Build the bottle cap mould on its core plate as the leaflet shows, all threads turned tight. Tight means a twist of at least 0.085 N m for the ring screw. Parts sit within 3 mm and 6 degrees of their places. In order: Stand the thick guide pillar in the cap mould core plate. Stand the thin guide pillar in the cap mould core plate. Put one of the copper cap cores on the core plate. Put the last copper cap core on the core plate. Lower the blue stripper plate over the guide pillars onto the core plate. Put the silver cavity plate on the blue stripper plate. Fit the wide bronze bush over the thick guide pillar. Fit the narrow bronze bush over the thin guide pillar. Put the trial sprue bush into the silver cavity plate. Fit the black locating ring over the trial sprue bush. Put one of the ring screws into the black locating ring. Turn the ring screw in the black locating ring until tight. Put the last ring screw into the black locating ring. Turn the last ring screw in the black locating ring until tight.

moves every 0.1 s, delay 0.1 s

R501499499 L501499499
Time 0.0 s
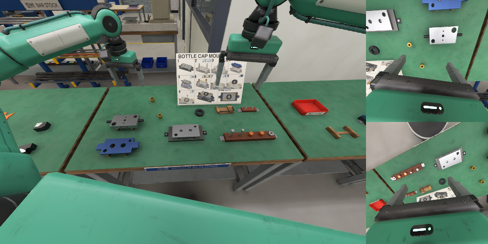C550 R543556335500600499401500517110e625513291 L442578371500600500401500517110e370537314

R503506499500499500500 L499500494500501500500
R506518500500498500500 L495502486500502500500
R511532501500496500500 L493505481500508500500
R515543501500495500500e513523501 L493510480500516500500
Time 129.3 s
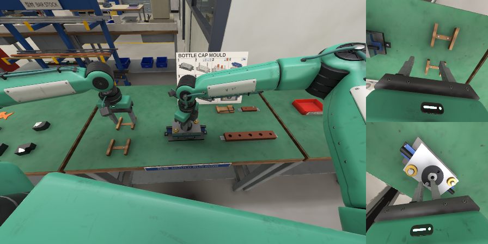C550 R505617339501600499549500587020e593537319 L437605338499600499400499495067e355546296

R501499499500442500500
R501499498500441500500
R501499499500441500500
R501499499499442500500e501506501
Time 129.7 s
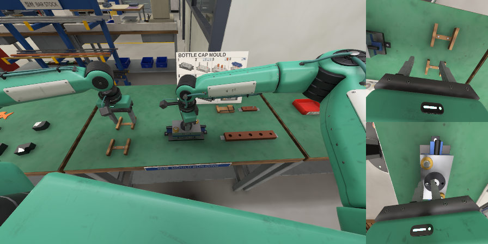C550 R505616339501600499464501593020e594540319 L437605338499600499400499495067e355546296

R501499499499441500500
R500499499500441501500
R500500499500441501500
R501499499500441500500
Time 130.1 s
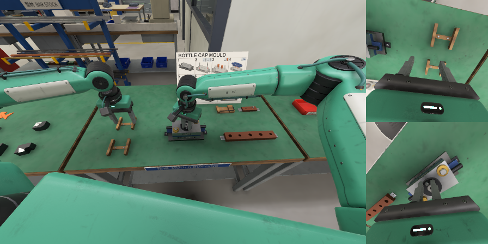C550 R505617339500600499406501533020e595543319 L437605338499600499400499495067e355546296

R501499498500442499500e498503501
R500499498500455500480
R500499499500477500500
hold
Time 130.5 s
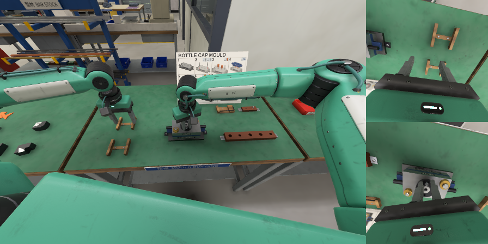C550 R505616339501600500411500455018e595545319 L437605338499600499400499495067e355546296

hold
hold
hold
R501499499500523500500
R501500499500546500500
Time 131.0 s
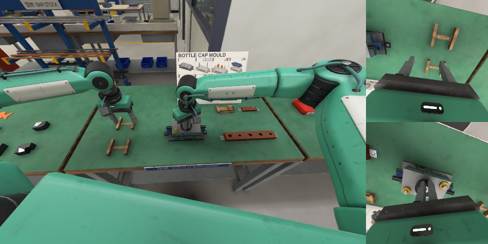C550 R505616339501600500413500450008e595545319 L437605338499600499400499495067e355546296

R501499499500556500500e498495500
R501499499501556500500
R501499499501556500500
R501499499501556500500
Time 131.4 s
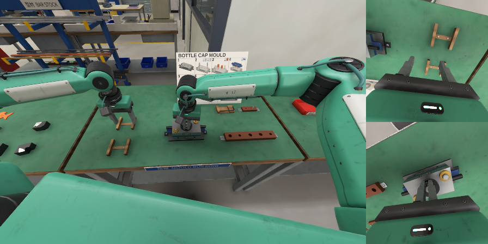C550 R505617339501600499403501523008e594543319 L437605338499600499400499495067e355546296

R501499499500556500500e496493500
R501499499500556500500
R501499499501556500500
R501499499501556499500
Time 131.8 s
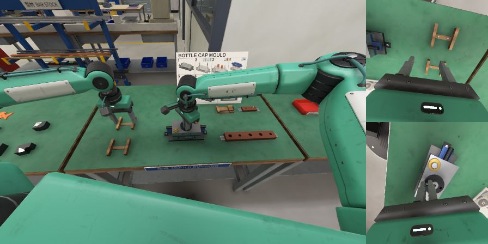C550 R505617339500600499461501592008e594540319 L437605338499600499400499495067e355546296

R501499499501556500500e498492499
R501499498501556500500
R501499498500556500500
R501499498500556500500
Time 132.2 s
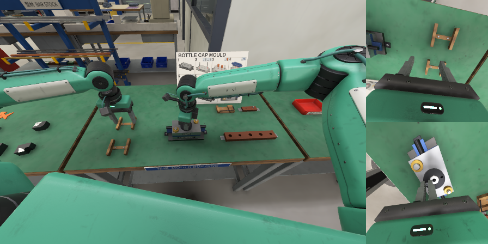C550 R505616339500600500532500595008e593537318 L437605338499600499400499495067e355546296

R501499498500556500500e495489499
R501499498500556499500
R501499498500556499500
R501499498501556500500
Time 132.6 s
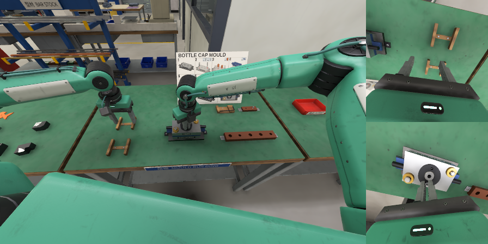C550 R505617339500600499592500540008e591533318 L437605338499600499400499495067e355546296

R501499498501556500500
R501499498500555500500
R501499498500548500500e493490499
R501499498500541499500
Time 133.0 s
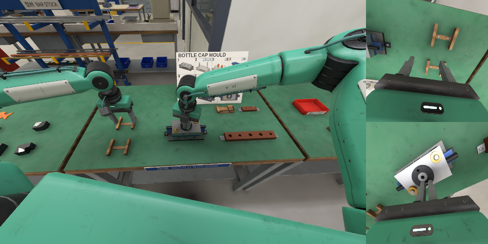C550 R505617339500600500591500459008e590529317 L437605338499600499400499495067e355546296

R501499498500538499500
R501499498500538500500
R501499498500538500500
R501499499500535500500
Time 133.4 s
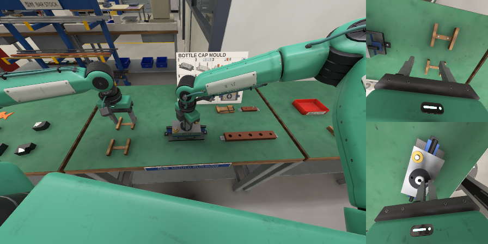C550 R505617339501600500553499415008e588525316 L437605338499600499400499495067e355546296

R501499499500523500500
hold
hold
hold
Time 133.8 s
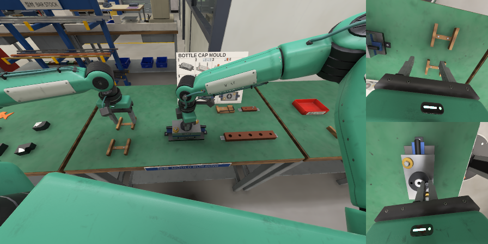C550 R505617339500600500522499403009e587523316 L437605338499600499400499495067e355546296

hold
hold
R502499499
hold
hold
R502499499500500500513
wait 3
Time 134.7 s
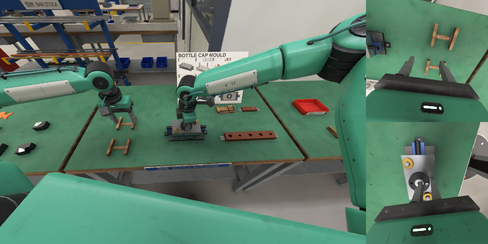C550 R506617339500600499522499402022e588523316 L438605338499600499400499495067e355546296

hold
hold
hold
R501487499500499500500
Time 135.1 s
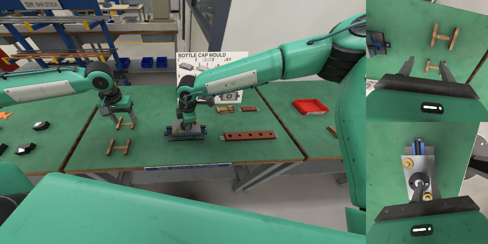C550 R506617339500600499522499402021e587523316 L437605338499600499400499495067e355546296

R504476500500496500500
R515479505500491500500
R528489511500486500500
R533496515500481500500
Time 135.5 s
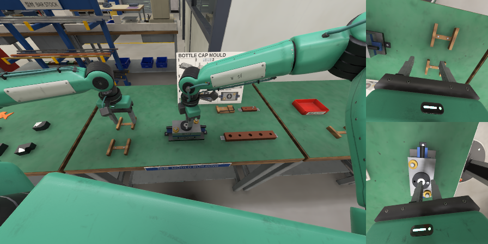C550 R510610341501600499531499405021e591521314 L438605338500600499400499495067e356546296

R532500514500477500500
R532503514500475500500
R536504516500474500503
R539505518500474500500
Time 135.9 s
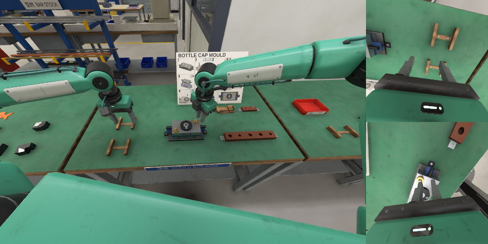C550 R523610348500600499562499421023e602524311 L437605338499600499400499495067e355546296

R540505518500475500500
R541505518500475500500e522511491
R541505518500474500500e520510491
R540505518500474500500
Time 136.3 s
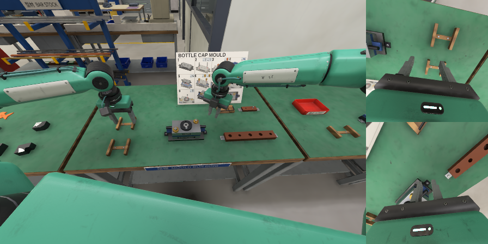C550 R543613357500600499589499454024e616530306 L437605338499600499400499495067e355546296

R540506518500474500500
R541506518500474500500
R541505518501474500503
R541505519501475500500
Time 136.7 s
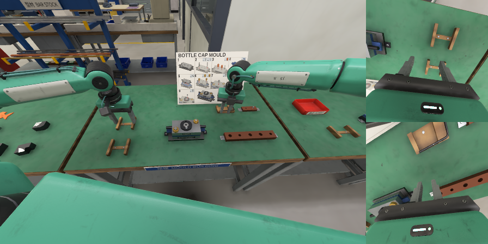C550 R558615365500600499599500486024e622535303 L437605338499600499400499495067e355546296

R540505518500475500500
R540505518500474500500
R540505519500474500500
R540506518500474500500
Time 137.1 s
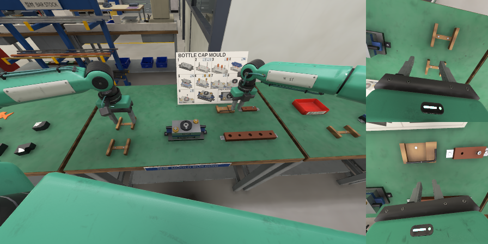C550 R575618373500600499597500524027e628540300 L437605338499600499400499495067e355546296

R541505518500474500500
R540505518500474500500
R538505517501474500500e499508503
R534505515501474500500
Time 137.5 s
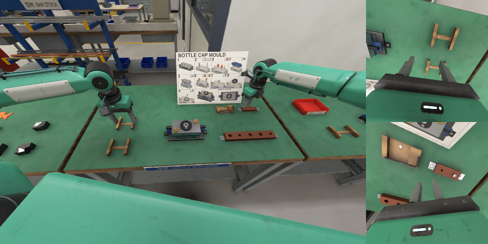C550 R592620382500600498581501559027e630545299 L437605338499600499400499495067e355546296

R531505514500475500503
R528506513500477500500
R525508512500480500500
R520509509501486499500
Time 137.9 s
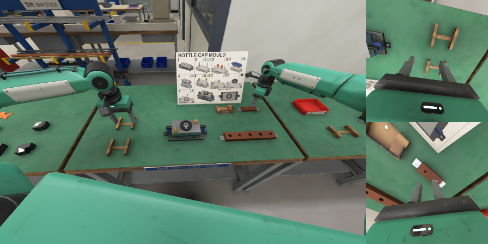C550 R605623388500600498555502583027e629549300 L437605338499600499400499495067e355546296

R514510505501491499500
R507506502500495500500
R503501500
hold
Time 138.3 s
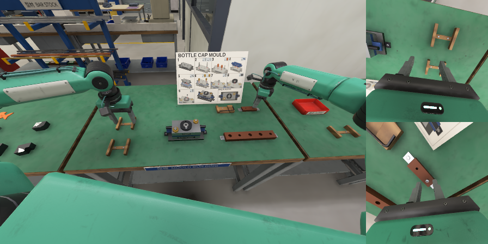C550 R610627391500600498545501589030e628552301 L437605338499600499400499495067e355546296

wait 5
R499499499
hold
hold
hold
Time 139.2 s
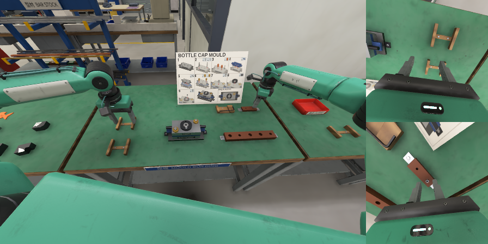C550 R610627391500600499545501589030e628552301 L437605338499600499400499495067e355546296

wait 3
R500504499
R500508499501500500500
R500510499
R501508499
R500504499
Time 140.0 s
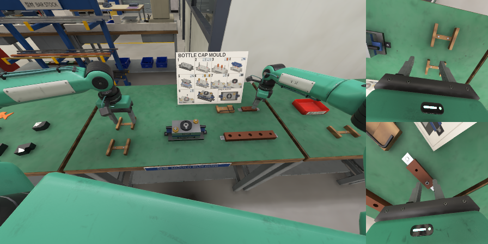C550 R610630391500600499545501589030e628554301 L437605338499600499400499495067e355546296

hold
R500499499500500500469
hold
hold
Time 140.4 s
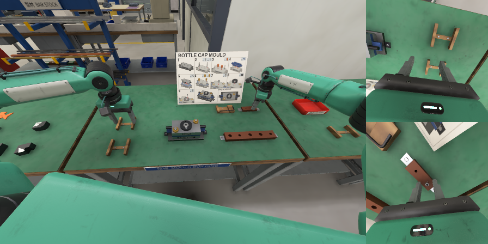C550 R610631391500600499545501589027e628554302 L437605338499600499400499495067e355546296

hold
hold
hold
R500489498
R498479498
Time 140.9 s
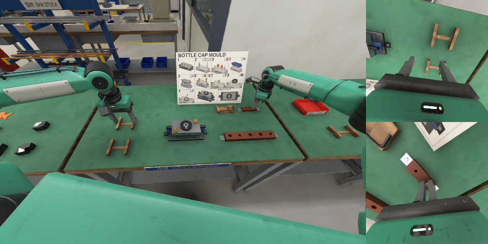C550 R610631391500600499545501589008e628554302 L437605338499600499400499495067e355546296

R491471495500498500500
R482470491500494500500
R476477490500486500500
R474488489499479500500
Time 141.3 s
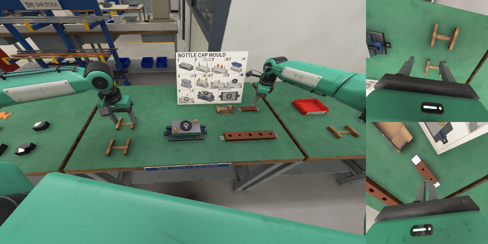C550 R603619388500600500535500594008e630548300 L437605338499600499400499495067e355546296

R471494488499475500500
R467495486500475501500e497494502
R463495484500475501500
R460494483500475500500
